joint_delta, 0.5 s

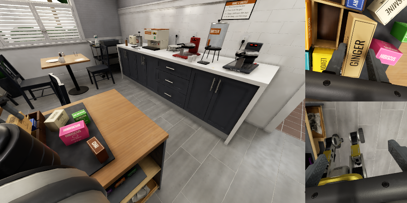R joints 118 55 -88 131 -61 98 -102, 291 -179 266, 0 0 -100, 0 -100 0, 110. L joints 96 137 -81 86 96 -100 27, 43 657 176, 18 -8 -98, 95 -23 20, 37. Torso joints 444. Base. Head 35 35. Camera 112 51 473, 66 47 -58, 58 -81 0

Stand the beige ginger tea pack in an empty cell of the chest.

L508514484513495512494498 B500500500
